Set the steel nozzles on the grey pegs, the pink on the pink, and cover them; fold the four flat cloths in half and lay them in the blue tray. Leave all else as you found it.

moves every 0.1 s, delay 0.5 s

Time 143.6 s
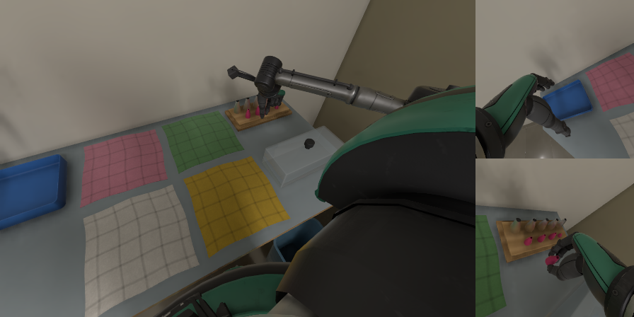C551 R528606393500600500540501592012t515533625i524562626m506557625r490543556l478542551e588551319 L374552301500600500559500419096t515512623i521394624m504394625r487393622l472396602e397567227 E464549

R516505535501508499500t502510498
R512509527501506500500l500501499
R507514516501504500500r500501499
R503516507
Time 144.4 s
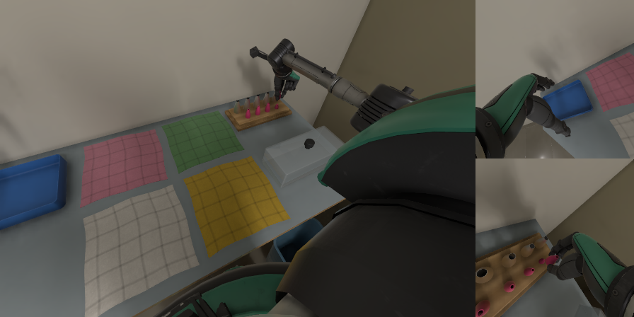C551 R543609421500600499558501581011t515534625i524563626m506557624r490543557l478541551e572556326 L374552301500600500559500419096t515512623i521394624m504394625r487393622l472396602e397567227 E464549

Rr500499502l500499502
hold
hold
R500501499501500500500
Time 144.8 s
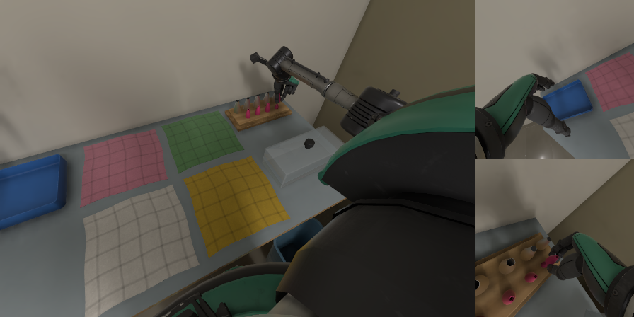C551 R544615423500600500560500580012t515533625i524563626m506557625r490543556l478542551e569558327 L374552301500600500559500419096t515512623i521394624m504394625r487393622l472396602e397567227 E464549

R500502497503499500500
R500505496503499500500
R500506497503500501500
R501507498502500501500
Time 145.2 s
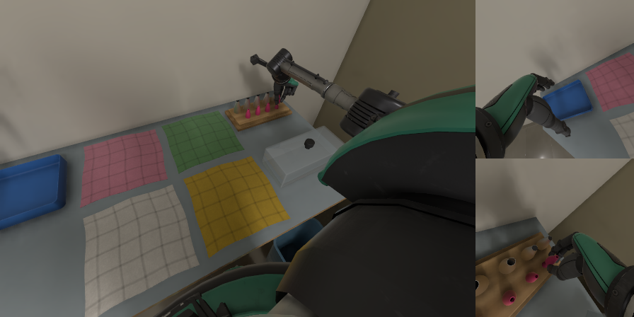C551 R544616423500600500559500580012t515533625i524563626m506557625r490542558l478541553e569558327 L374552301500600500559500419096t515512623i521394624m504394625r487393622l472396602e397567227 E464549

R501507499
R501508500
R500507500
R500505500
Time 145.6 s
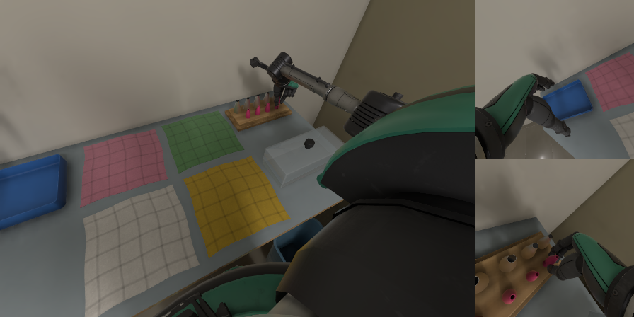C551 R544617422500600503559498581012t515533625i524563626m506557625r490542558l478541553e571559326 L374552301500600500559500419096t515512623i521394624m504394625r487393622l472396602e397567227 E464549

R500503500
R500502500
hold
hold
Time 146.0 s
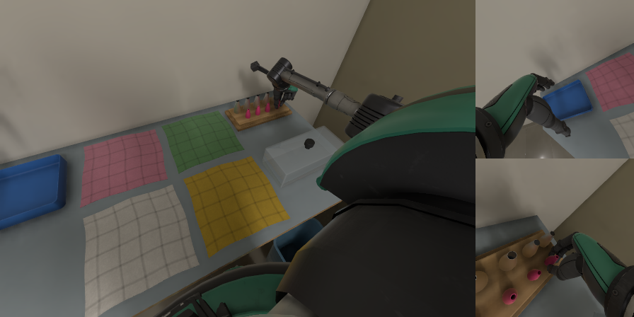C551 R544620422499600505559497581012t515533625i524563626m506557625r490542558l478541553e572560325 L374552301500600500559500419096t515512623i521394624m504394625r487393622l472396602e397567227 E464549

hold
Rt500504499i499496499m501500500
Rt499500500i500499500m500499500
Rt500499500i500501500m500501500
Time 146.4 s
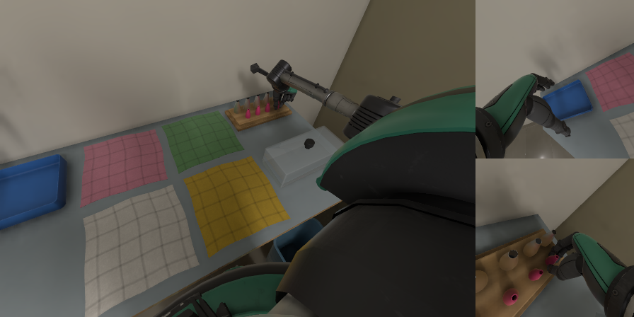C551 R544622422499600505559497581012t515533625i524563626m506557625r490542558l478541553e571561325 L374552301500600500559500419096t515512623i521394624m504394625r487393622l472396602e397567227 E464549

Rt500499500i500502500m500502500
Rt500498500i500502500m500503500
Rt500497500i500503500m500504500
Rt501493499i500506499m500509500r500500502l500500502
Ri500504499m500509500
Rl501498503
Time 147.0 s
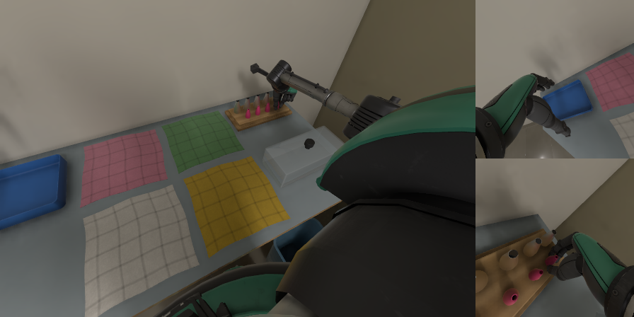C551 R544622422499600505559497581014t514531625i524564627m506557625r490542558l478541553e571561325 L374552301500600500559500419096t515512623i521394624m504394625r487393622l472396602e397567227 E464549

Rt500499500r500500502l501498503
Ri500499499l501499504
Ri500499499r500500502
Ri500499500r500500502
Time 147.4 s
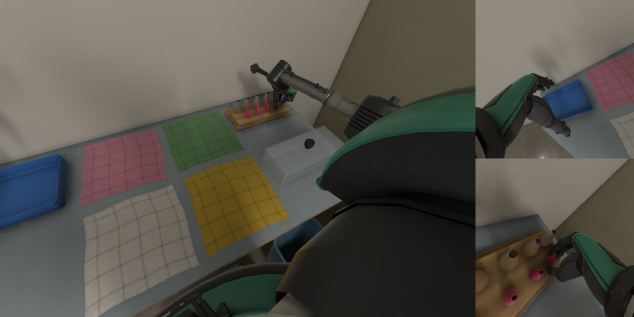C551 R544622422499600505559497581022t514528625i524568626m506563625r490542559l478541554e571561325 L374552301500600500559500419096t515512623i521394624m504394625r487393622l472396602e397567227 E464549

Rl500500501
Rr500500502
R500499500r500499501
R500495500
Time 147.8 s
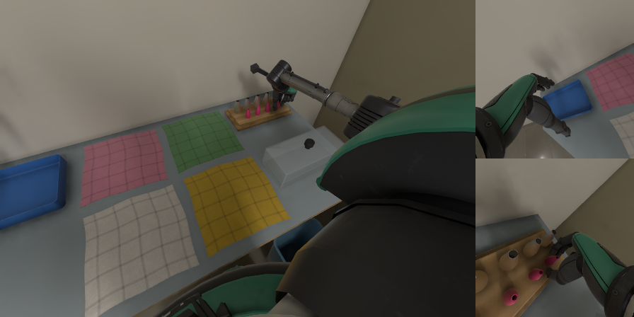C551 R544622422499600505559497581030t515524624i524569625m506569625r490542562l479539558e571561325 L374552301500600500559500419096t515512623i521394624m504394625r487393622l472396602e397567227 E464549

R500490499r500499501
R500483499
R500479499
R500476497
R501476493500499500500t500497500i500504500m500503500
R503481486499495500500t500492500i500509500m500509500
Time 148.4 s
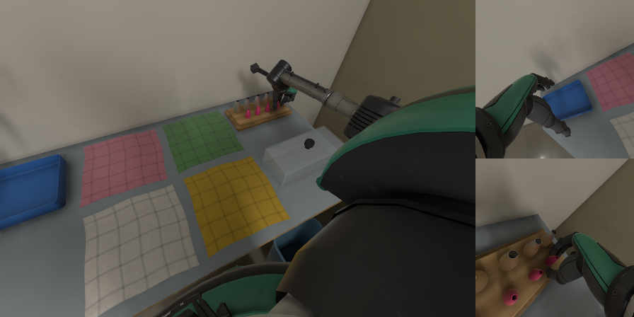C551 R544621422499600505559497581029t515524624i524568625m506569625r490541565l479539560e572560325 L374552301500600500559500419096t515512623i521394624m504394625r487393622l472396602e397567227 E464549

R505486478499490499500t500491500i500509500
R507488469498486499500t500494500
R508488462498484499500m500502500
R508488459498484500500
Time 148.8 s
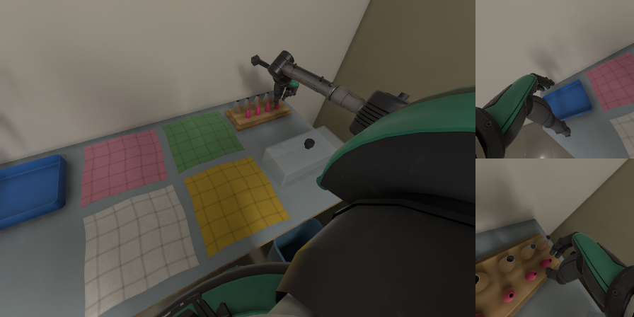C551 R544613422499600505559497581029t515524624i524568625m506569625r490541565l479539560e574558325 L374552301500600500559500419096t515512623i521394624m504394625r487393622l472396602e397567227 E464549

R508488457497484500500
R508488458497484500500
R509489458497483500500e518435476
R509491457498484500500
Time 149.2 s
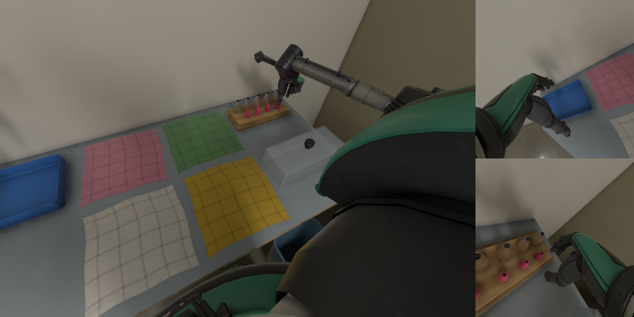C551 R546607413500600504549496587046t515516624i524578625m506577625r490541565l479539560e585552320 L374552301500600500559500419096t515512623i521394624m504394625r487393622l472396602e397567227 E464549

R511491457498484500500
R511492457499484501500
R511493457499484501500
R511493456499485501500
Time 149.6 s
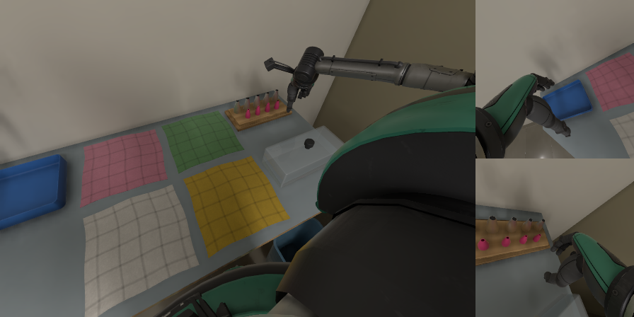C551 R550602395501600502525498597048t515515624i524578625m506578625r490541565l479539560e601524309 L374552301500600500559500419096t515512623i521394624m504394625r487393622l472396602e397567227 E464549

R510493458499485500500
R509494462499484500500
R508496468499484501500
R506501476499490501500
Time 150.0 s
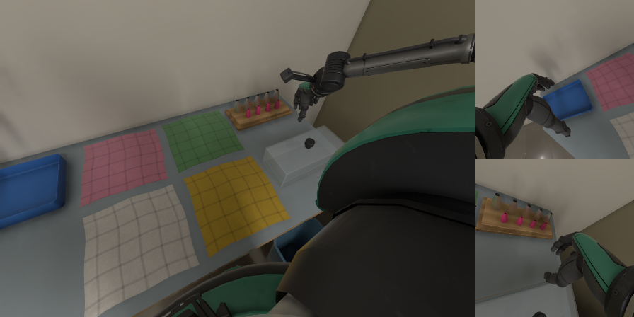C551 R554598378501600501503499600048t515515624i524578625m506578625r490541565l479539560e603503297 L374551301500600500559500419096t515512623i521394624m504394625r487393622l472396602e397567227 E464549

R504506483
R502510491
R501511496
hold
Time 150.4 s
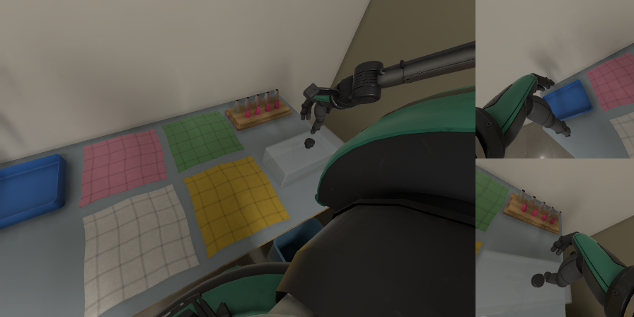C551 R558596361501600501481500598048t515515624i524578625m506578625r490541565l479539560e602491285 L374551301500600500559500419096t515512623i521394624m504394625r487393622l472396602e397567228 E464549

R500503500500499500500
hold
R500500500
hold
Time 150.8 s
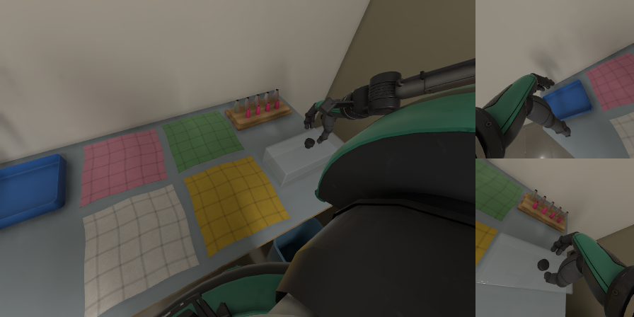C551 R559598355500600500475500597048t515515624i524578625m506578625r490541565l479539560e604493282 L374551301500600500559500419096t515512623i521394624m504394625r487393622l472396602e397567228 E464549

R500500500500499500500
R500501500500496500500
R500503500500493500500
R500504500500489500500
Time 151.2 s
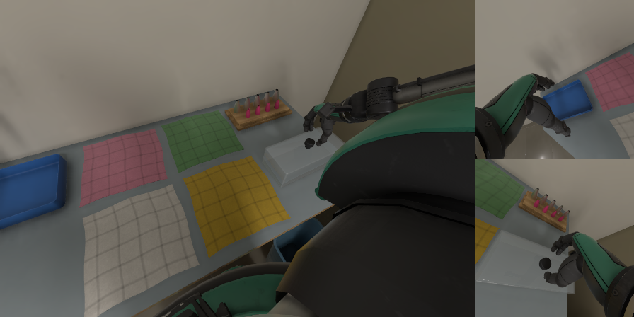C551 R559600355500600500475500597048t515515624i524578625m506578625r490541565l479539560e604494282 L374551301500600500559500419096t515512623i521394624m504394625r487393622l472396602e397567227 E464549

R500505500500487500500
R500505500500485500500
R499505500500484500500
R499505500500484500500
R500507500500487500500
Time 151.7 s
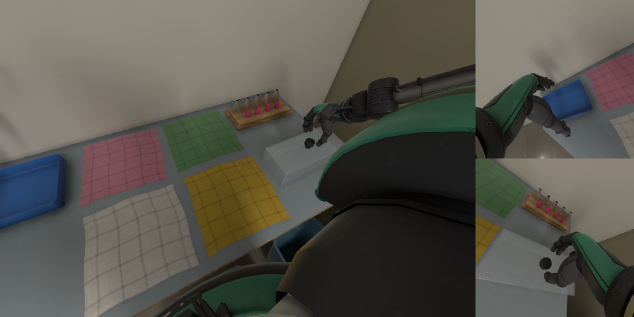C551 R559600355500600500468500595048t515515624i524578625m506578625r490541565l479539560e603493284 L374551301500600500559500419096t515512623i521394624m504394625r487393622l472396602e397567227 E464549

R500509499500490500500
R500510499500493500500
R500508500500495500500
R500506500
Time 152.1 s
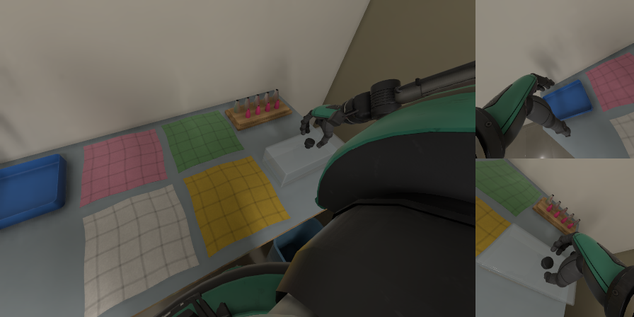C551 R559603355500600500451500587048t515515624i524578625m506578625r490541565l479539560e601491287 L374551301500600500559500419096t515512623i521394624m504394625r487393622l472396602e397567227 E464549

R500502500500499500500
hold
hold
R500500500
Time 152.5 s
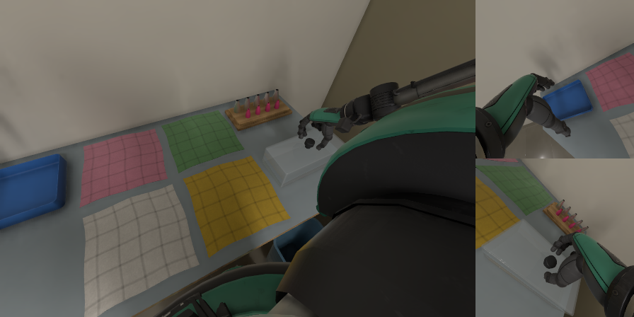C551 R559606355500600500438500578048t515515624i524578625m506578625r490541565l479539560e599492292 L374551301500600500559500419096t515512623i521394624m504394625r487393622l472396602e397567227 E464549

hold
hold
Rt500506500i500495500m500496500
hold
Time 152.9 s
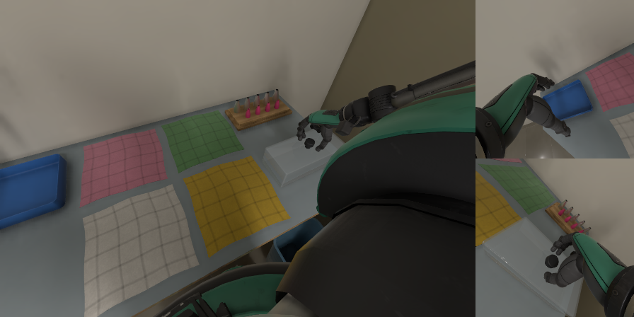C551 R559607355500600500437500577048t515515624i524578625m506578625r490541565l479539560e599492292 L374551301500600500559500419096t515512623i521394624m504394625r487393622l472396602e397567227 E464549

Rt500505500i500495500m500496500
Rt500504500i500495500m500496500
Rt500504500i500495500m500496500
Rt500504500i500495500m500496500
Rt500504500i500495500m500496500
Rt500504500i500495500m500496500
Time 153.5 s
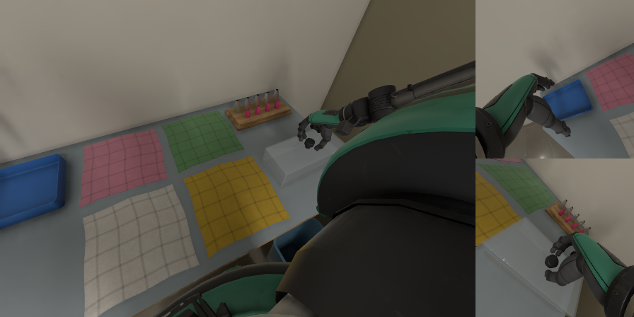C551 R559607355500600500437500577038t515521624i524573625m506574625r490541565l479539560e600492292 L374551301500600500559500419096t515512623i521394624m504394625r487393622l472396602e397567227 E464549

Rt499500500i500495500m500496500
Rt500499500i499500500m500496501
Rm500496501
Rm500495500
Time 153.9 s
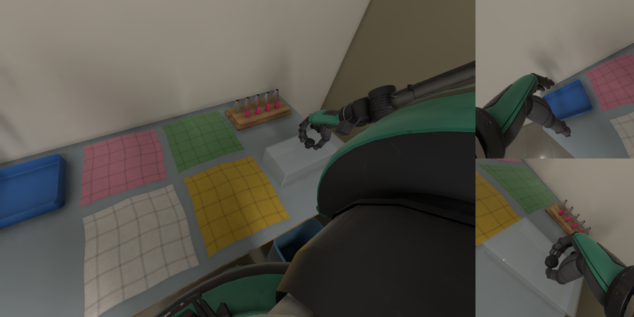C551 R559607355500600500437500577029t515524625i524568625m506570625r490541565l479539560e599492292 L374551301500600500559500419096t515512623i521394624m504394625r487393622l472396602e397567227 E464549

Rt500502499i500498499m500499499
Rt501510498i500494499m500496498l500500499
Rt501516496i499491498m500493497r500500497l501500497
Rt502521494i498489497m500490496
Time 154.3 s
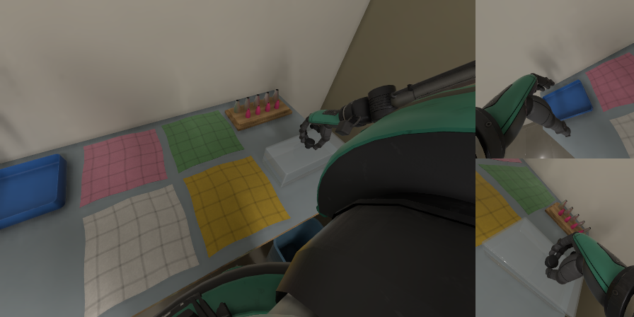C551 R559607355500600500437500577026t515524625i524566626m506565626r490541565l479539560e600492292 L374551301500600500559500419096t515512623i521394624m504394625r487393622l472396602e397567227 E464549

Rr500500497l501501497
Rr500500497l501500497
Ri499489497l500500498
Rr499500497l500500498
hold
Rr500501497l500501498
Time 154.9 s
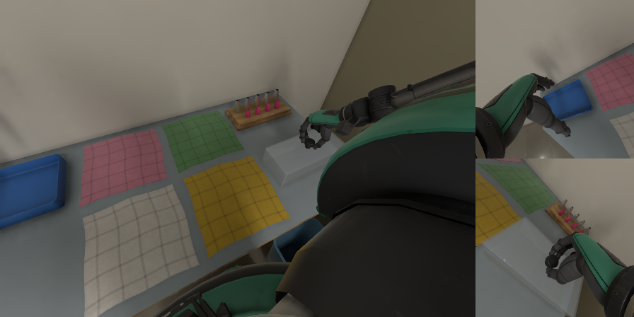C551 R559607355500600500437500577022t515527624i524565626m506563625r490541563l479539557e600492292 L374551301500600500559500419096t515512623i521394624m504394625r487393622l472396602e397567227 E464549

R500497499
R500493499
R500488500t502521494i498488496m499490496r499501498l500501499
R499485501t503524492i498487495m499489495
R498483502t503526491i497486495m499488494r500501499l500501499
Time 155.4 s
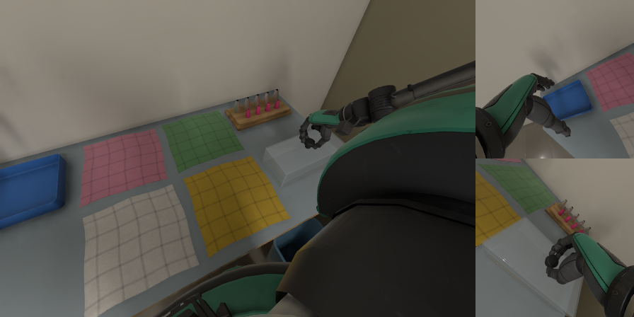C551 R559607355500600500437500577022t515527624i524565626m506563625r490540559l479540554e600492292 L374551301500600500559500419096t515512623i521394624m504394625r487393622l472396602e397567227 E464549

R498483503t503528490i497485495m500488494r500501499
R497484505m500488495
R495485508
R493483515
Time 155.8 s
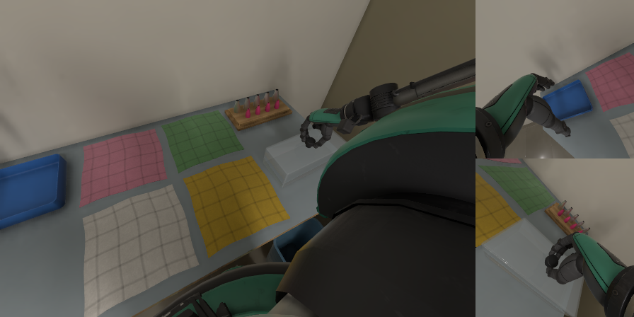C551 R559606355500600500437500577022t515527624i524565626m506562625r490542557l479541552e598490292 L374551301500600500559500419096t515512623i521394624m504394625r487393622l472396602e397567227 E464549

R490482520
R488481524
R486482525
R487482526
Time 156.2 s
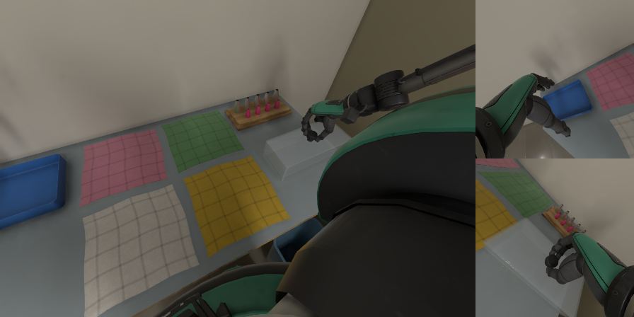C551 R558599356500600500437500577021t515527624i523565625m506562625r490543556l478542551e594484291 L374551301500600500559500419096t515512623i521394624m504394625r487393622l472396602e397567227 E464549

R487482525
R487481525e481494511
R486482525e486497510
R487484526e489500510
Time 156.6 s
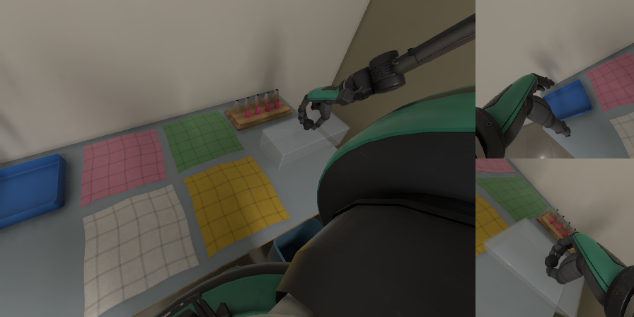C551 R554592365500600499437501577021t515527624i524565625m506562625r490543556l478542551e583478297 L374551301500600500559500419096t515512623i521394624m504394625r487393622l472396602e397567227 E464549

R487487526e490504512
R486490527e492507514
R485494528e493509516
R484497528e493512518
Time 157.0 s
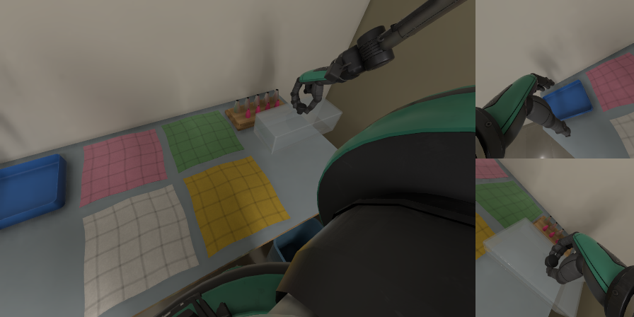C551 R549587374500600499437501577021t515527624i524565625m506562625r490543556l478542551e576476301 L374551301500600500559500419096t515512623i521394624m504394625r487393622l472396602e397567227 E464549

R484498528e493513518
R484498528e494515518
R484498529e493515518
R484498528e491516518
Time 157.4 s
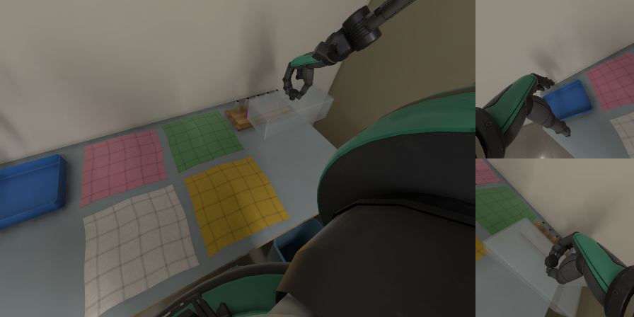C551 R543582386500600499437501578021t515527624i524565625m506562625r490543556l478542551e570478308 L374551301500600500559500419096t515512623i521394624m504394625r487393622l472396602e397567227 E464549

R485498528e490516517
R484498528e489517517
R484498528e489519518
R485498527501499500500
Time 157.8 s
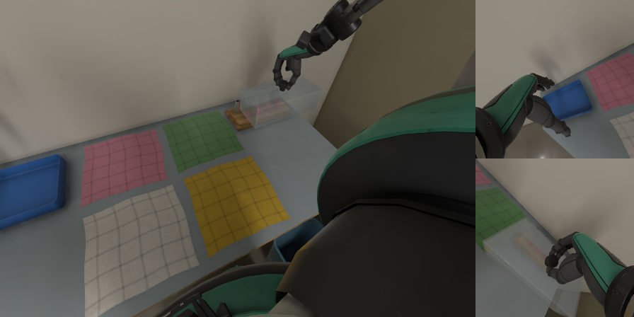C551 R538582396500600499437501578021t515527624i523565625m506562625r490543556l478542551e568483314 L374551301500600500559500419096t515512623i521394624m504394625r487393622l472396602e397567227 E464549

R486499524
R488500520e490517512
R491501514e495514509
R496503507
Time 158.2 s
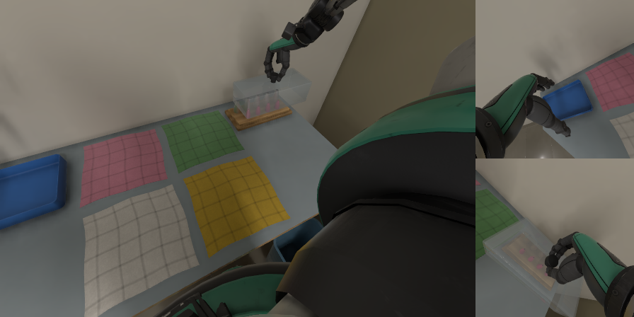C551 R531581408500600499437501578021t515527624i523565625m506562625r490543556l478542551e564489321 L374551301500600500559500419096t515512623i521394624m504394625r487393622l472396602e397567227 E464549

R498504503
hold
hold
hold
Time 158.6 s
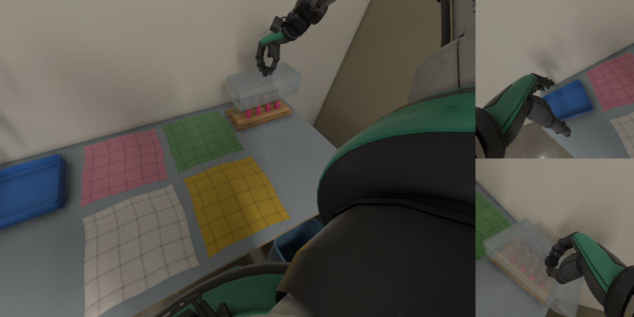C551 R526582418500600500437501577021t515527624i523565625m506562625r490543556l478542551e558497327 L374551301500600500559500419096t515512623i521394624m504394625r487393622l472396602e397567227 E464549

hold
hold
hold
R501498499
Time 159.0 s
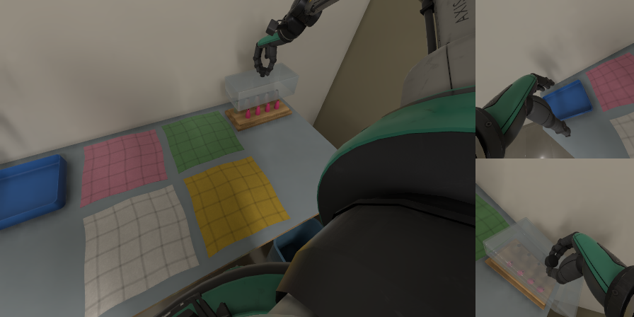C551 R525584420500600500437500577021t515527624i523565625m506562625r490543556l478542551e557500329 L374552301500600500559500419096t515512623i521394624m504394625r487393622l472396602e397567227 E464549

hold
hold
hold
R500501499
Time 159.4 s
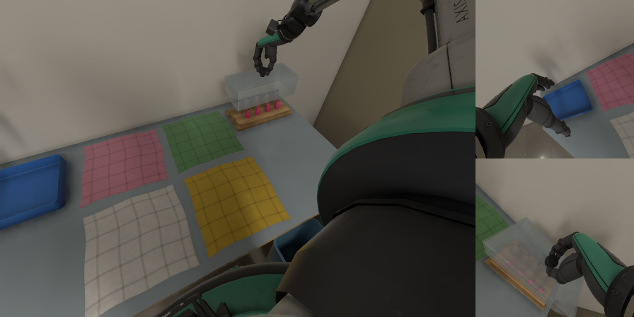C551 R525584420500600500437500578021t515527624i523565625m506562625r490543556l478542551e557500329 L374552301500600500559500419096t515512623i521394624m504394625r487393622l472396602e397567227 E464549

R502504499500500501500
R503507499
R504509499500500502500
R504511499
R503513499
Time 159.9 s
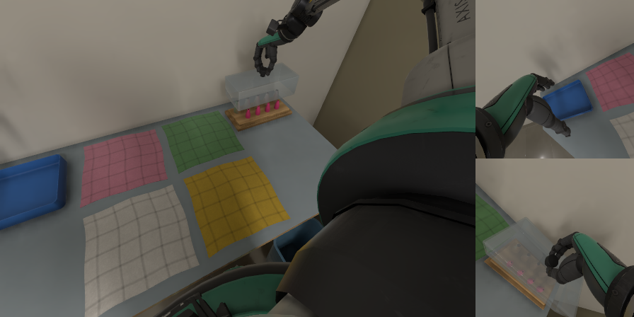C551 R525584420500600500437500578021t515527624i523565625m506562625r490543556l478542551e558500329 L374552301500600500559500419096t515512623i521394624m504394625r487393622l472396602e397567227 E464549

R501512499501499501500
R501513499
R500513499i498484494m499489495
R500513500
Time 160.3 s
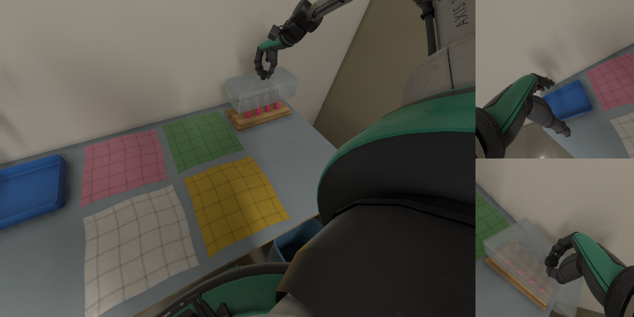C551 R526587420498600500437499578021t515527624i523565625m506562625r490543556l478542551e559502329 L374552301500600500559500419096t515512623i521394624m504394625r487393622l472396602e397567227 E464549

R500512500
R500511500
R500508499
R499506499
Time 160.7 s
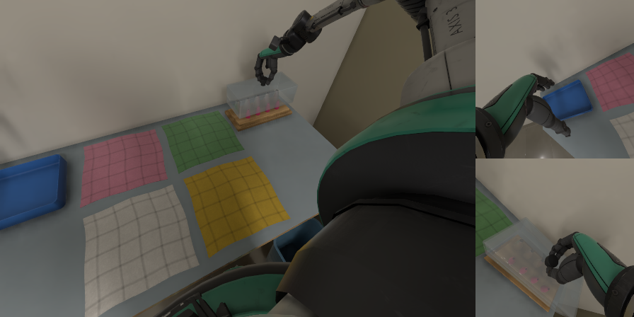C551 R527593420497600501436498577021t515527624i524565625m506562625r490543556l478542551e561505330 L374552301500600500559500419096t515512623i521394624m504394625r487393622l472396602e397567227 E464549

R499502499
hold
hold
hold
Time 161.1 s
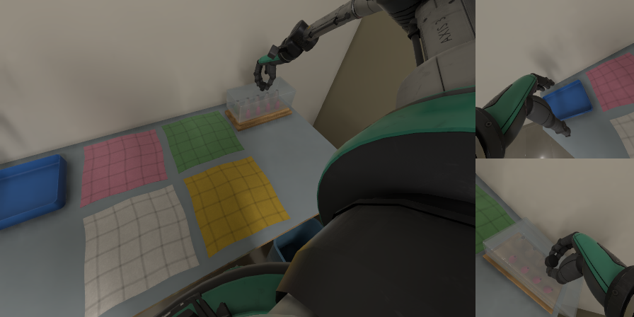C551 R527598420497600501436498577021t515527624i524565625m505562625r490543556l478542551e561509332 L374552301500600500559500419096t515512623i521394624m504394625r487393622l472396602e397567227 E464549

hold
R500499500
hold
R500500501
R501500501500501500500
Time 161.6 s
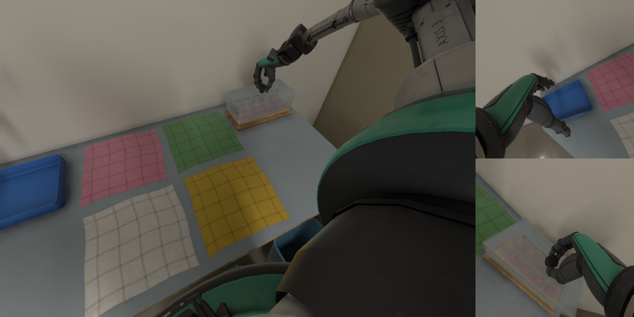C551 R526600420497600501436498577021t515527624i524565625m505562625r490543556l478542551e561510332 L374552301500600500559500419096t515512623i521394624m504394625r487393622l472396602e397567227 E464549

R501500501
R500500500
R500500500
R500501500m500490496
R500502500
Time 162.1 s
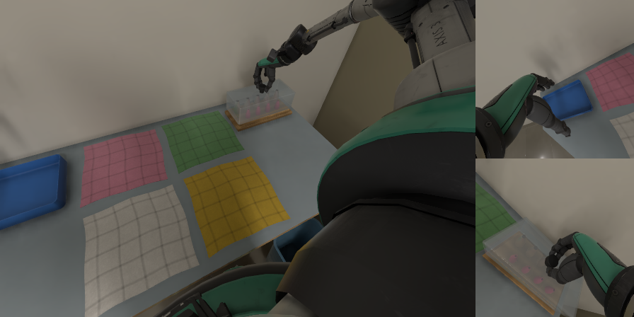C551 R527600420497600501437498577021t515527624i524565625m505562625r490543556l478542551e560511332 L374552301500600500559500419096t515512623i521394624m504394625r487393622l472396602e397567227 E464549

R500503499
R500502499
R500501499
R500500500
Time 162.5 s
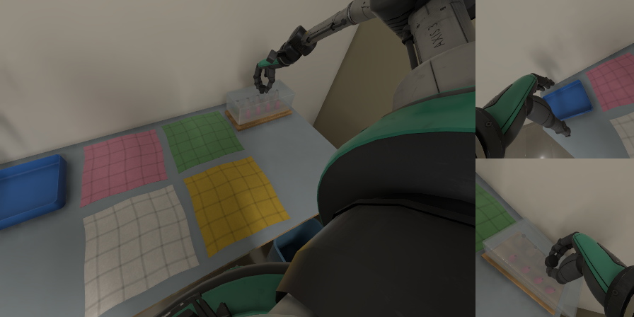C551 R527601421497600501437498578021t515527624i524565625m505562625r490543556l478542551e560511332 L374552301500600500559500419096t515512623i521394624m504394625r487393622l472396602e397567227 E464549

hold
hold
hold
R500500499
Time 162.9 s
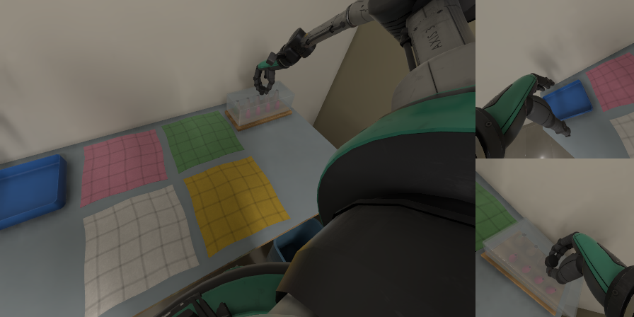C551 R527603421497600501437498578021t515527624i524565625m505562625r490543556l478542551e560512333 L374552301500600500559500419096t515512623i521394624m504394625r487393622l472396602e397567227 E464549

R500501499
R500502499
R500501499
R500501499
R500501499
R500502499
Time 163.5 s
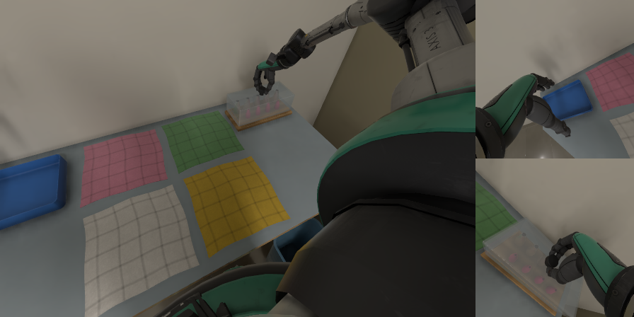C551 R527603421497600501437498578021t515527624i524565625m505562625r490543556l478542551e560513333 L374552301500600500559500419096t515512623i521394624m504394625r487393622l472396602e397567227 E464549

R500502499
Ri497483494
hold
hold
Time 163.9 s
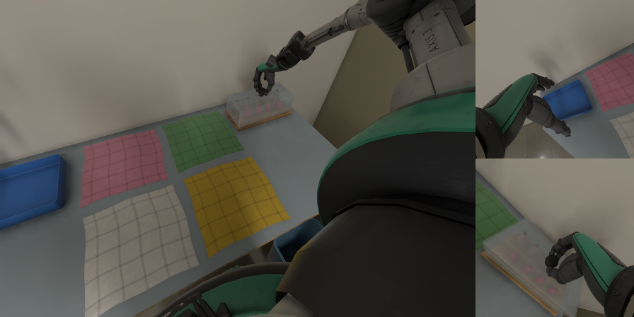C551 R527604421497600501437498578021t515528624i524565625m505562625r490543556l478542551e560513333 L374552301500600500559500419096t515512623i521394624m504394625r487393622l472396602e397567227 E464549

Rt501514496i499491497m500495498
R501500499t501500500i501500500m500499500
Rt500499500i500501500m500501500
Rt500498500i500501500m500501500
Rt500498500i500501500m500502500
Rt500498500i500502500m500502500
Rt500493500i500508500m500511500r500499504l500499503
